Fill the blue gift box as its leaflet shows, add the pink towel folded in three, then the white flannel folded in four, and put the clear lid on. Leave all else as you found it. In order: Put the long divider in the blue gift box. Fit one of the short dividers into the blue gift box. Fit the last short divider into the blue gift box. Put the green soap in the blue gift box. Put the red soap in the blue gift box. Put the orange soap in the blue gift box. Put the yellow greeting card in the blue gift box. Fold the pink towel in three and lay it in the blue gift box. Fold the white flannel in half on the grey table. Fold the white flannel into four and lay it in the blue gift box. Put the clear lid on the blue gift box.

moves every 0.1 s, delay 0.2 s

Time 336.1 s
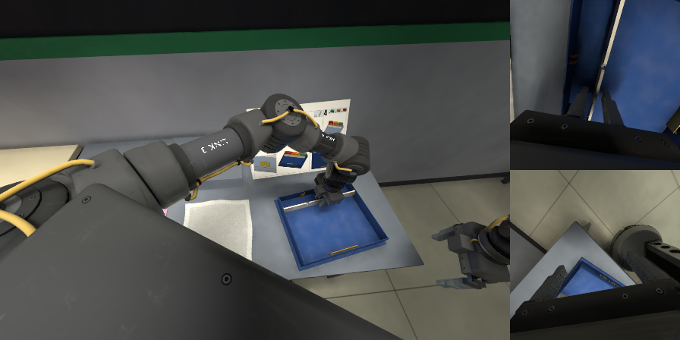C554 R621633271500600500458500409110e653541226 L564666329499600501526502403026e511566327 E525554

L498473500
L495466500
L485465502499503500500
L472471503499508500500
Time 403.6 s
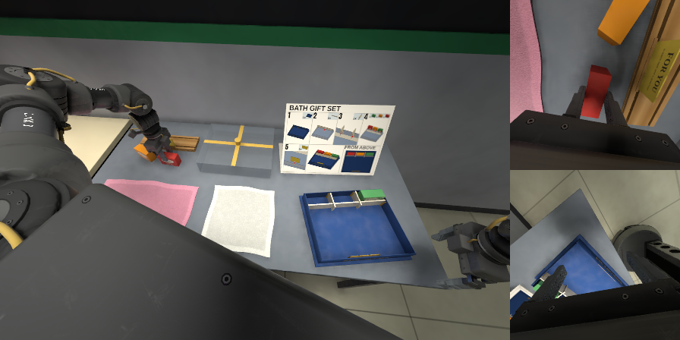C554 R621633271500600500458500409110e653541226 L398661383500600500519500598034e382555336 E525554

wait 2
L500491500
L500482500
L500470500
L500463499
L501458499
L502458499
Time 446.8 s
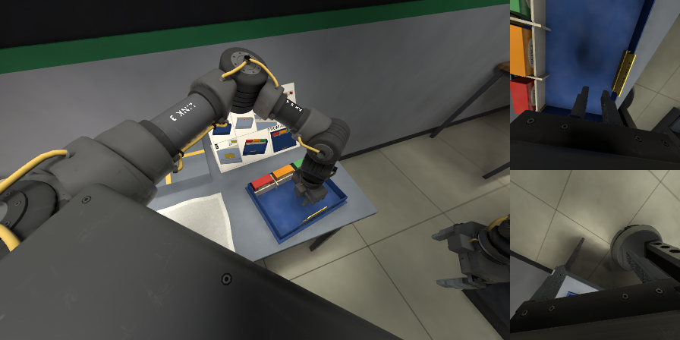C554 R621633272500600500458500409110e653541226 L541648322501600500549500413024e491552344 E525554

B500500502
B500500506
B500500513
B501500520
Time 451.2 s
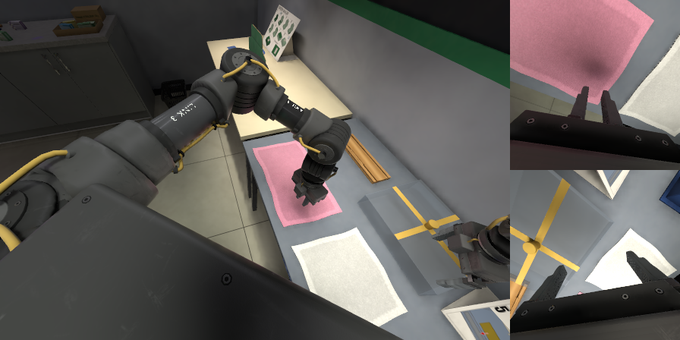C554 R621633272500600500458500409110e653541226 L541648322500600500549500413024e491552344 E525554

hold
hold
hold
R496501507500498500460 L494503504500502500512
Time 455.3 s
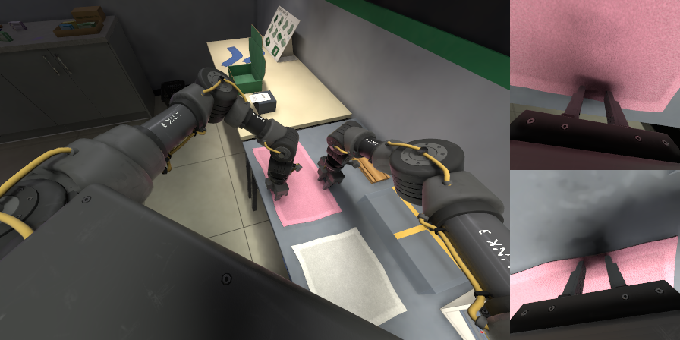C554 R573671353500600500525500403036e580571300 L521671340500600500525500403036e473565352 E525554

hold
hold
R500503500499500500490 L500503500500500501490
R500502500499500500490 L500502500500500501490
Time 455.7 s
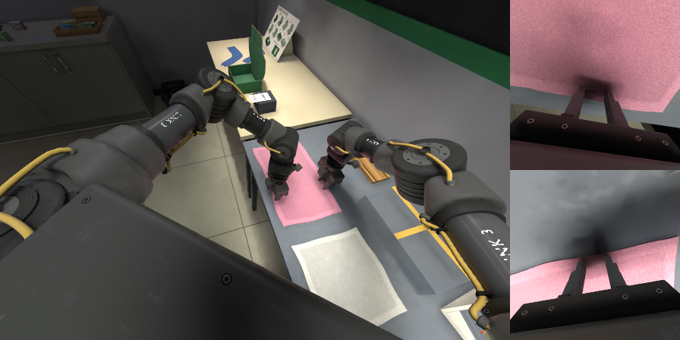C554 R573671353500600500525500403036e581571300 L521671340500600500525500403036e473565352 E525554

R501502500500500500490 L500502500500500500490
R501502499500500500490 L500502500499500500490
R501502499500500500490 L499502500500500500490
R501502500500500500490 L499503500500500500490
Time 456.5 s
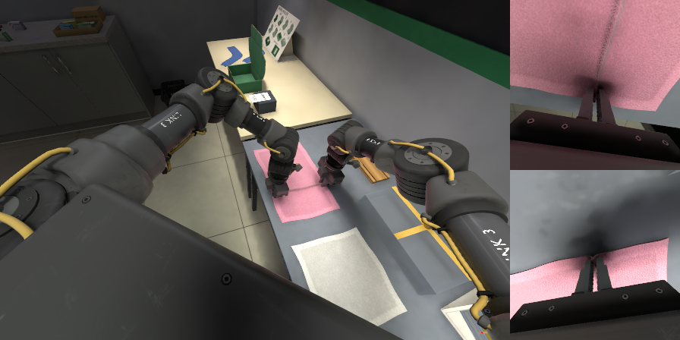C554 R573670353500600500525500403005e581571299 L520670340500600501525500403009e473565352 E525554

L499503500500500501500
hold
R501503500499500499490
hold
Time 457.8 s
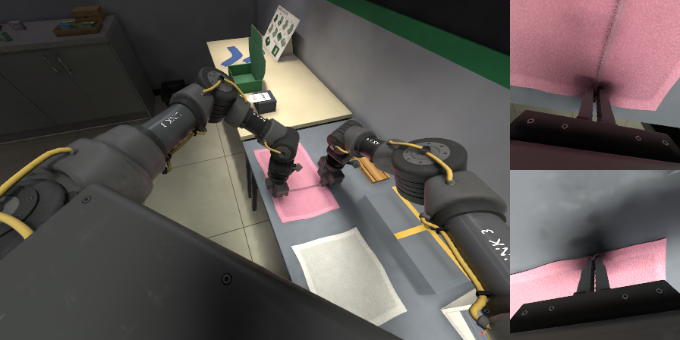C554 R573670353500600500525500403004e581570299 L520670339500600500525500403008e473564352 E525554

R501452500 L499452499e495463505
R500450499 L499450499
R500449499e511460498 L499449500
R501447500 L500448500
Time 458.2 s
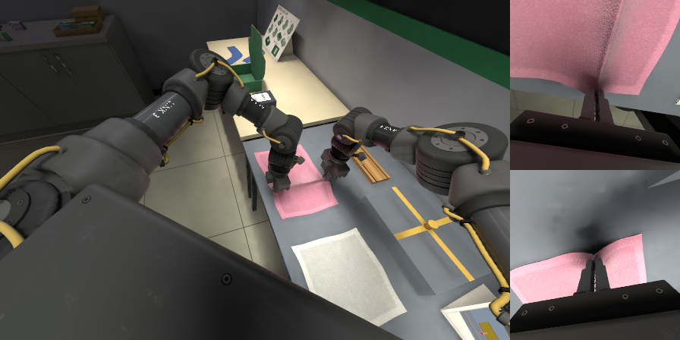C554 R573657353500600500525500403004e587560299 L520657339500600501525500403004e471554353 E525554

R501447500 L499449499
R501447500 L499449499
R501448500 L500449500e492461495
R501448500 L500449499e493460493
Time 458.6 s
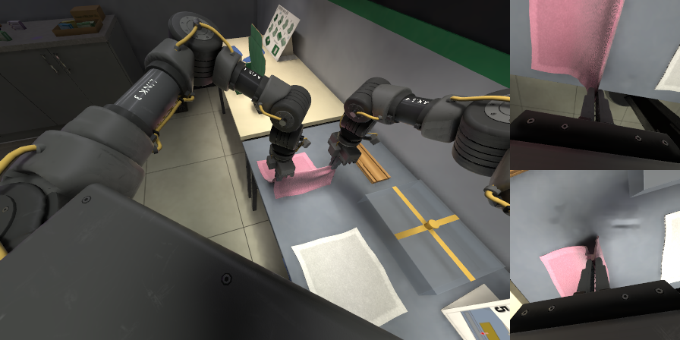C554 R573636353500600500525500403004e591544298 L520636339500600501525500403004e468539353 E525554

R502449497e499460492 L501450497e495461490
R503449494e501458489 L502450494e497456486
R507452486e508457484 L505453487e502457482
R511457478500501500500e516460479 L509458479500501501500e506465483
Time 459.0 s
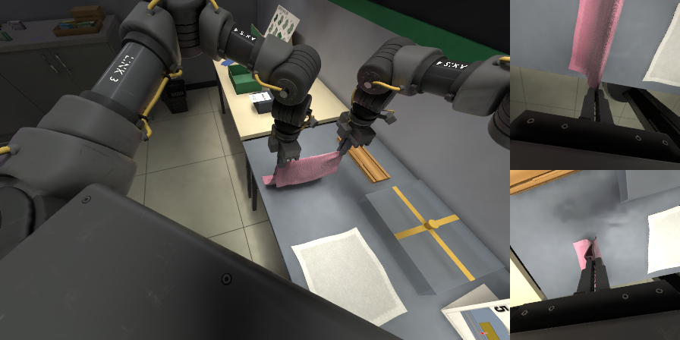C554 R573616353500600500525500403004e591530296 L520615339500600501525500403004e465523351 E525554

R515464469500502500500 L513466472499502501500e511474484
R518472463499503500500 L516474468499503501500
R520479460499503500500e532473468 L517481465500503500500
R521483458499503500500e532475466 L518484463500502500500
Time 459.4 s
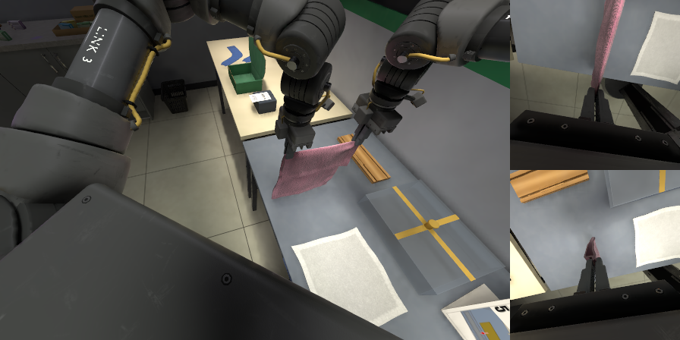C554 R577598345500600501524500403004e598514288 L524598332500600500524500403004e467508344 E525554

R520485456e532480465 L518485462500502500500
R521485456500503500500e533486464 L519486462500503500500
R524486457499503500500 L521487463500504500500
R526486459499504500500 L524486466499503500500
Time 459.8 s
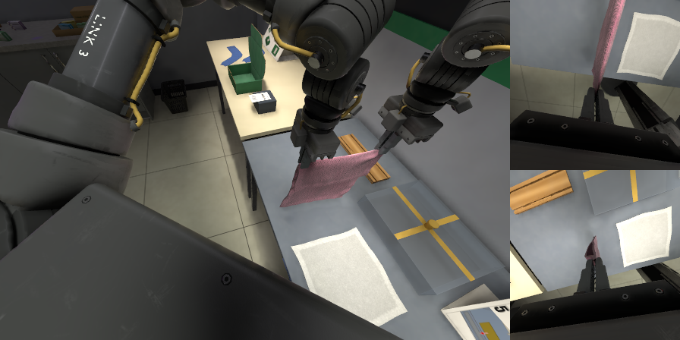C554 R584591329500600500521500402004e611505274 L531591317500600500521500402004e475503338 E525554

R529487465 L527487472499503500500
R531488474500502499500e518489467 L529489479
R526492486499502500500e508489478 L524493489
R518496496e501491489 L517497498500501500500
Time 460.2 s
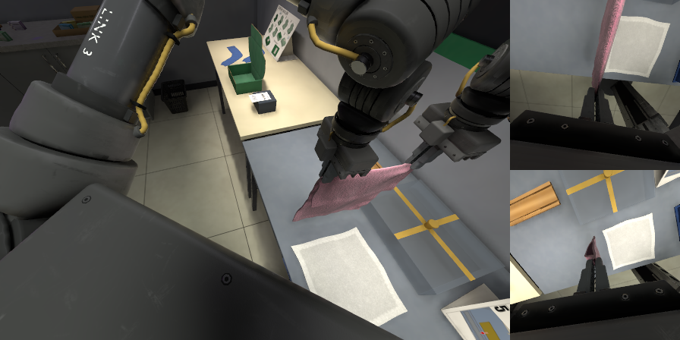C554 R594585313500600500517500401004e623501260 L540585304500600500516500401004e486499330 E525554

R509499502 L508499504
R504500503500500499500 L503500505
hold
R501499500
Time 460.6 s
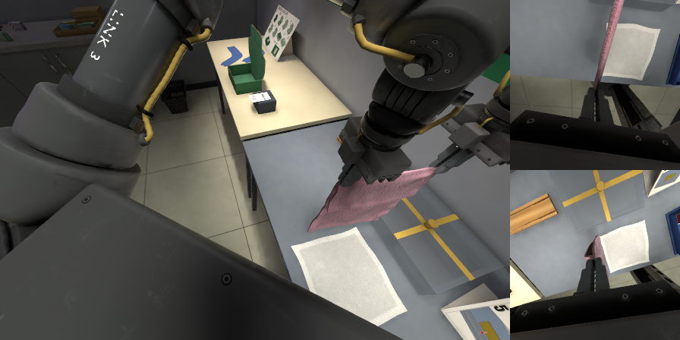C554 R602583310499600500515500401004e625498254 L548583301500600500515500401004e491498325 E525554

hold
L500500500
hold
hold
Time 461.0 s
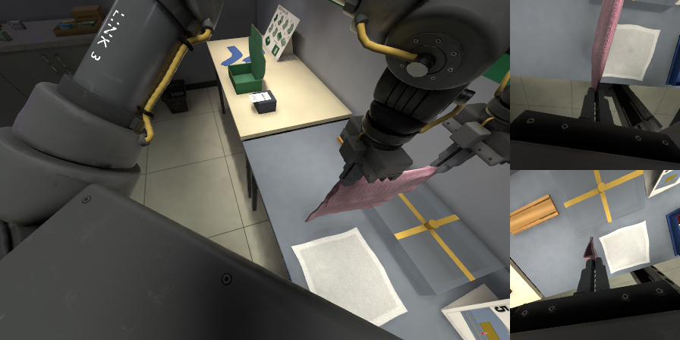C554 R602583310500600500515500401004e625498254 L548583302500600500515500401004e492498325 E525554

hold
hold
hold
hold
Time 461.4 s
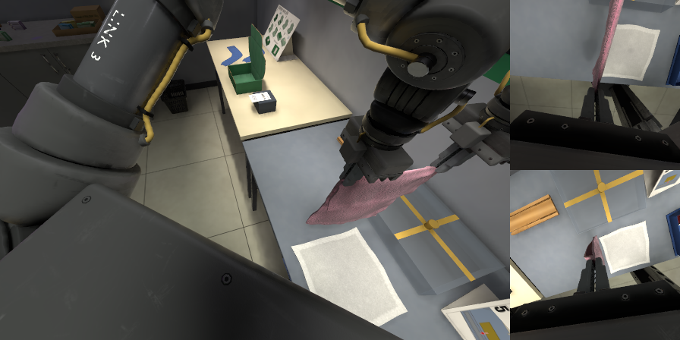C554 R603583310500600500515500401004e625498254 L548583301500600500515500401004e492498324 E525554

hold
B499500495
B498500488
B496500478
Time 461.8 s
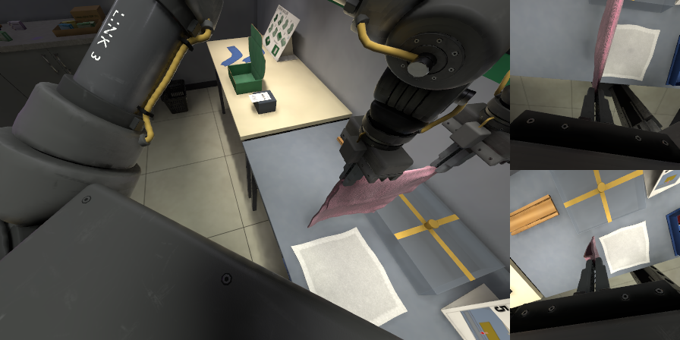C554 R603583310500600500515500401004e625498254 L548583302500600500515500401004e492498324 E525554

B495500470
R502500497 L501500498 B493500461
B492500454
B491500446
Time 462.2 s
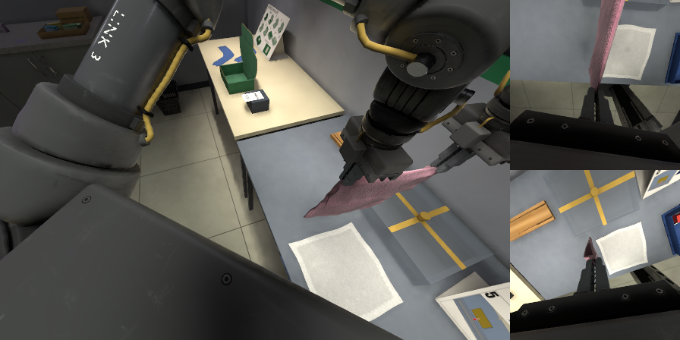C554 R603583310500600500515500401004e625498254 L548583302500600500515500401004e492498324 E525554

B490501440
B488501433
R501499499500501500500 B487501429
B487501424
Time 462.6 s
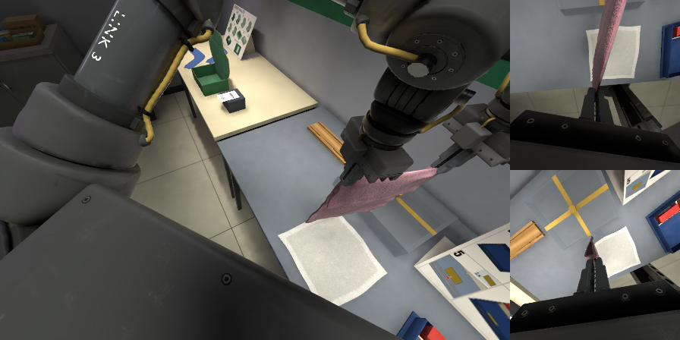C554 R603583310500600500515500401004e625498253 L548583302500600500515500401004e492498324 E525554

R500499498 B486501420
L500500499500501500500 B485501417
B485501414
B485501412
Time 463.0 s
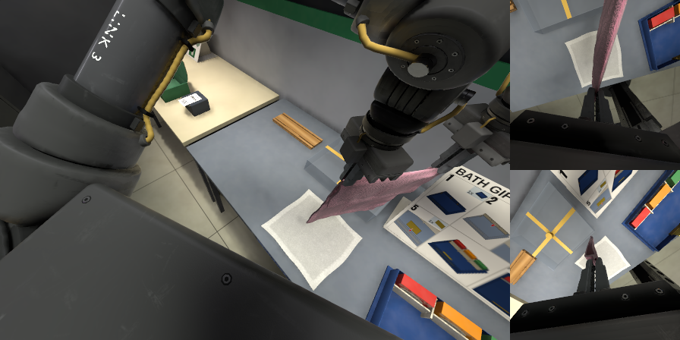C554 R603583310500600500515500401004e625498254 L548583302500600500515500401004e492498324 E525554

B485501412
B485501413
B485501414
B485501416
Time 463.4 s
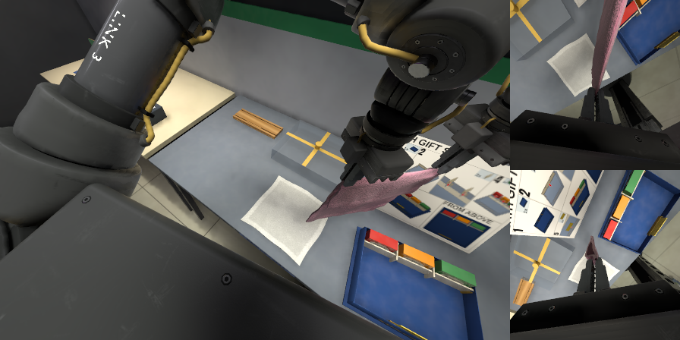C554 R603583310500600500515500401004e625498253 L549584301500600500514500401004e492499324 E525554

B485501418
B486501422
B487501427
B489501433
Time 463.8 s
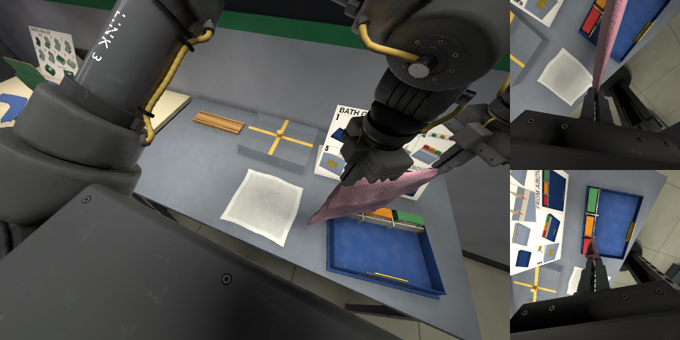C554 R603583310500600500515500401004e625498253 L549584301500600500514500401004e492498324 E525554

B490501439
R499500502 L498500501 B491501446
B491501453
B493501461
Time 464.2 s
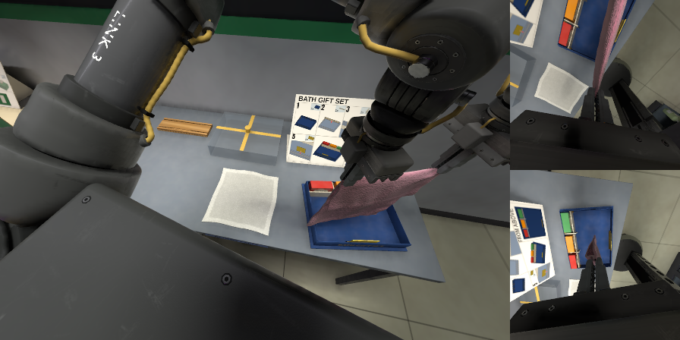C554 R603583310500600500515500401004e625498254 L549584302500600500514500401004e492498325 E525554

B494501469
B496501477
R499500502 L498500502 B497500485
hold
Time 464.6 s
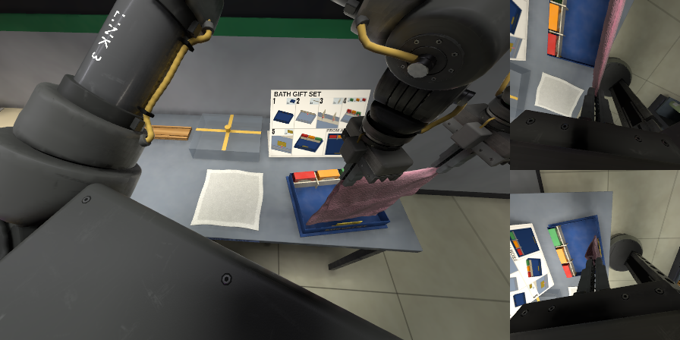C554 R603583310500600500515500401004e625498254 L548583302500600500514500401004e492499325 E525554

hold
hold
hold
hold
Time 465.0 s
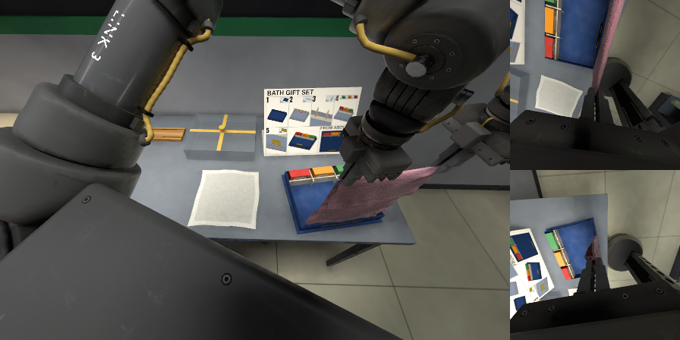C554 R603583310500600500515500401004e625498254 L548583302500600500514500401004e492498325 E525554

hold
hold
hold
hold
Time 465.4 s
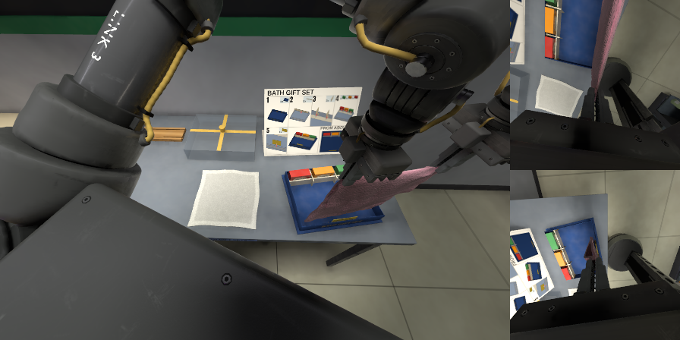C554 R603583310500600500515500401004e625498254 L548583302500600500514500401004e492498325 E525554

hold
hold
hold
hold
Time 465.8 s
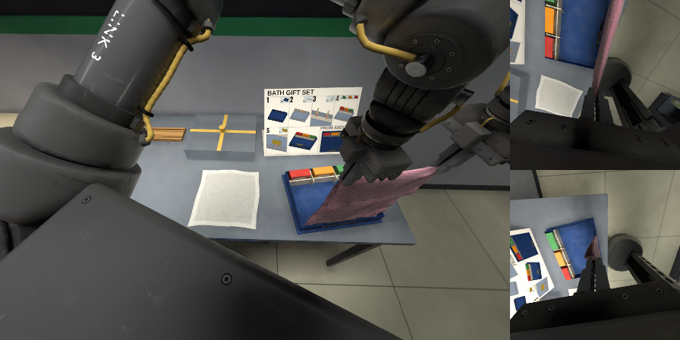C554 R603583310500600500515500401004e625498254 L548583302500600500514500401004e492498325 E525554

hold
hold
hold
hold
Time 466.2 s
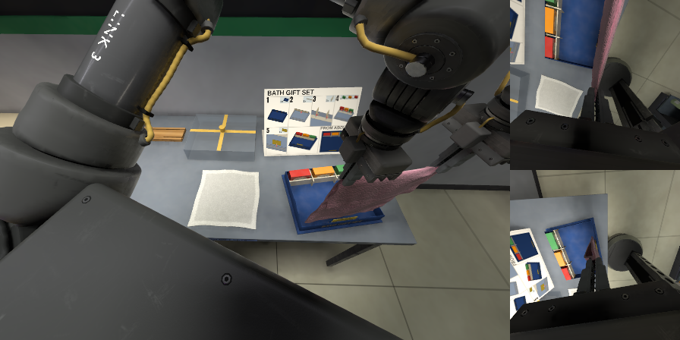C554 R603583310500600500515500401004e625498254 L548583302500600500514500401004e492498325 E525554

hold
hold
hold
hold
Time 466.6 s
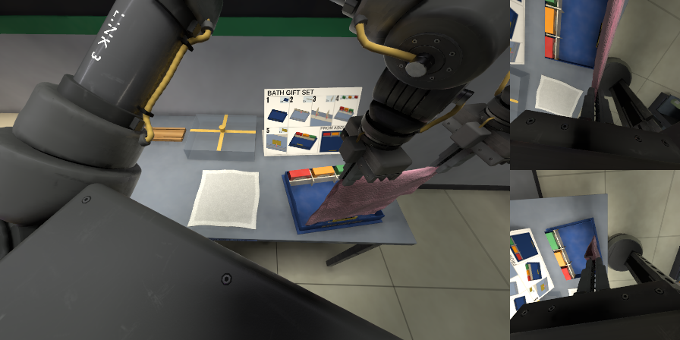C554 R603583310500600500515500401004e625498254 L548583302500600500514500401004e492498325 E525554

hold
hold
hold
hold
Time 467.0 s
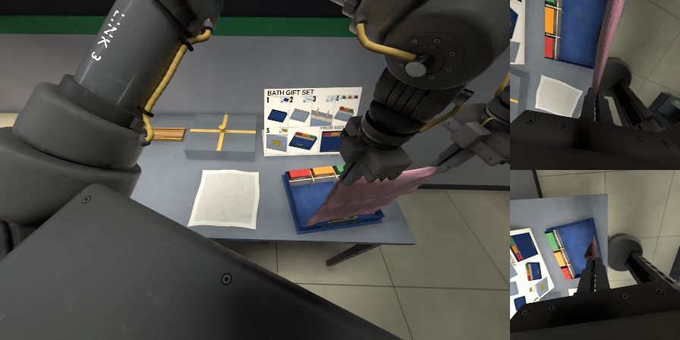C554 R603583310500600500515500401004e625498254 L548583302500600500514500401004e492498325 E525554

hold
hold
hold
hold
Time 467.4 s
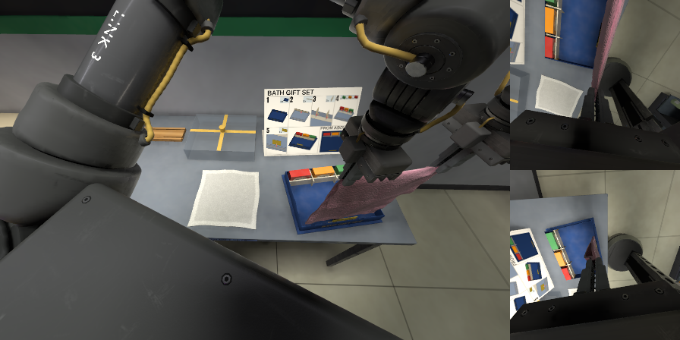C554 R603583310500600500515500401004e625498254 L548583302500600500514500401004e492498325 E525554

hold
R502501505 L502501505
R504502510 L504501511
R507503515 L506503516
R508506517 L507505518
R506513514 L506513515501501500500
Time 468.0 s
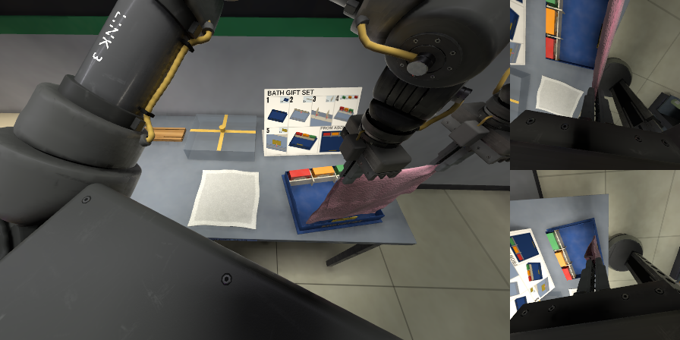C554 R603583312500600500515500401004e624499256 L549584304500600500514500401004e492499325 E525554

R504521509501501500500 L504521510
R502530504 L502529504
R501534502 L500534503
R499535507 L498535508
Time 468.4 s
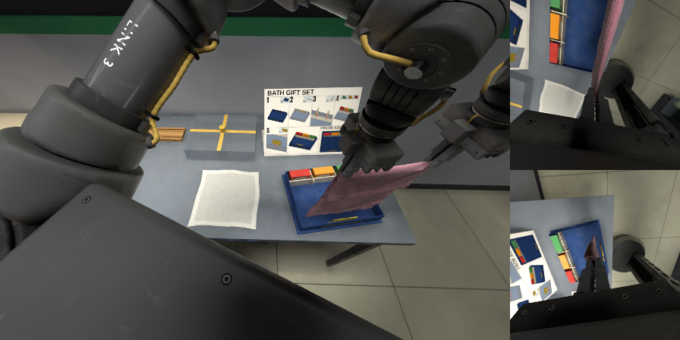C554 R606588317500600500515500401004e624502260 L551589309500600501514501401004e494502326 E525554

R498532515 L497532516e500519512
R496527524 L496526524e496515512
R495522529 L495522529e494514512
R495521531 L495522530e493515513
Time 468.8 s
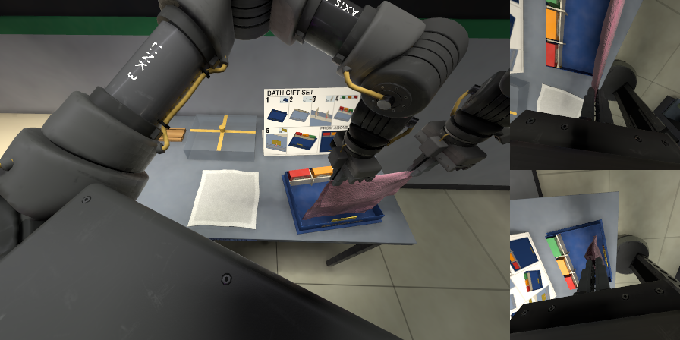C554 R605602321499600500514500401004e625511266 L551602313500600501514501401004e495511331 E525554

R496523530 L495523530e494516512
R497525528 L496525528500500500500e495517511
R497527526e485527523 L496526526
R496527525e484529523 L496527525
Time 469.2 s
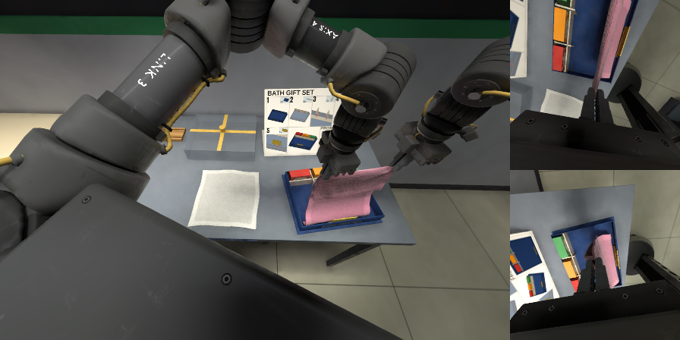C554 R604611332499600500514500401004e619518276 L549612324500600500514500401004e494518336 E525554

R496527525 L496527526
R496527526 L496528526
R496527526 L496528525
R497528525e475533520 L496528524
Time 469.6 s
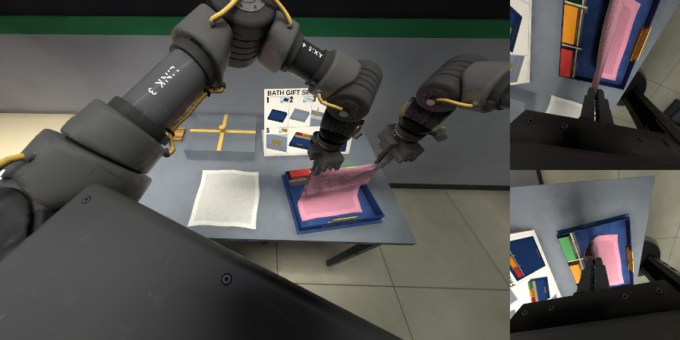C554 R602622343499600500514500401004e611529285 L548622335500600500514500401004e492525339 E525554

R498527520e479532516 L497527520
R500523500 L500522501
R503517479 L503516479
R506514465 L505514465
